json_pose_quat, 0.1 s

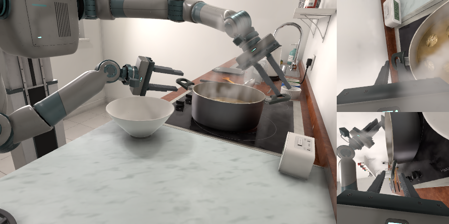R 601 133 104, 58 79 -19, -30 -1 -96, 55. L 956 166 128, 69 -16 -71, -72 -2 -69, 25. Camera 937 -602 311, -41 83 -38, 89 46 4
{"right": {"position": [0.601, 0.133, 0.104], "rotation": [0.626, -0.699, 0.323, -0.125], "gripper": 0.055}, "left": {"position": [0.956, 0.166, 0.128], "rotation": [0.211, -0.640, 0.667, -0.318], "gripper": 0.025}}

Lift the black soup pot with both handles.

{"right": {"position": [0.621, 0.163, 0.098]}, "left": {"position": [0.976, 0.163, 0.107], "rotation": [0.213, -0.641, 0.666, -0.319]}}
